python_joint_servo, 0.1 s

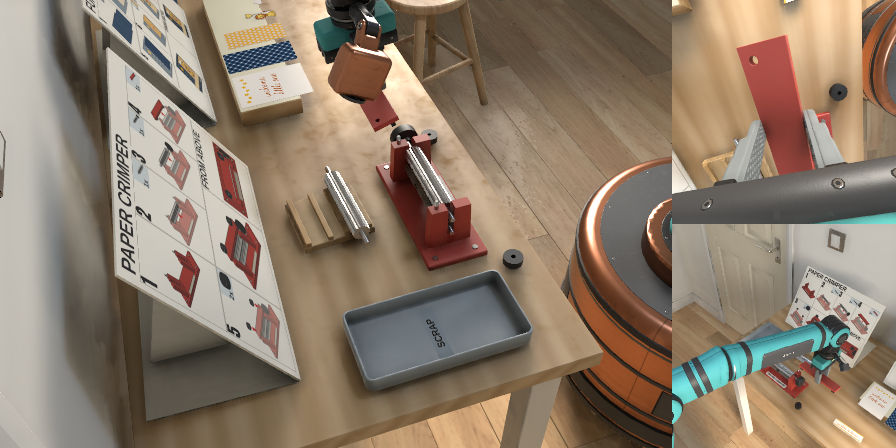R joints 22 10 92 -1 84 -104, 689 -253 124, -10 2 -99, -99 14 10, 40. Camera 1067 576 765, -24 -65 -72, -91 42 -7
arm.servo_j([0.379, 0.178, 1.597, -0.015, 1.462, -1.809])
arm.gripper.move(0.040)

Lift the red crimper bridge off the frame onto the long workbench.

arm.servo_j([0.433, 0.260, 1.553, -0.058, 1.517, -1.857])
arm.gripper.move(0.028)
